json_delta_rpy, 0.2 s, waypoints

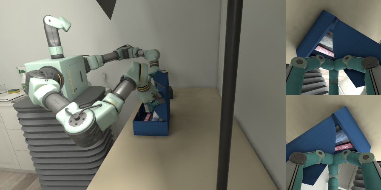R 502 -109 944, 15 55 -82, -94 -17 -29, 0, tips 0 -7 132, 6 2 132, -5 3 132. L 523 157 945, 5 -57 -82, 90 -33 29, 0, tips 0 7 130, 6 -2 130, -6 -3 131. Base. Camera 550 -901 1273, -10 94 -32, 99 8 -9

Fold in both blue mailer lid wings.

{"right": {"position": {"x": -0.5, "y": 3.3, "z": -0.4}, "rotation": {"roll": 0.0, "pitch": 0.1, "yaw": 0.0}, "thumb": {"thumb_x": 0.0, "thumb_y": 8.0, "thumb_z": -6.0}, "index": {"index_x": -12.0, "index_y": -6.0, "index_z": -9.0}, "middle": {"middle_x": 12.0, "middle_y": -6.0, "middle_z": -9.0}}, "left": {"position": {"x": -1.0, "y": -1.9, "z": -0.4}, "rotation": {"roll": 0.0, "pitch": 0.1, "yaw": -0.1}, "grip": 0.01, "thumb": {"thumb_x": 0.0, "thumb_y": 2.0, "thumb_z": 1.9}, "index": {"index_x": 2.0, "index_y": -1.0, "index_z": 1.9}, "middle": {"middle_x": -2.0, "middle_y": -1.0, "middle_z": 2.0}}}
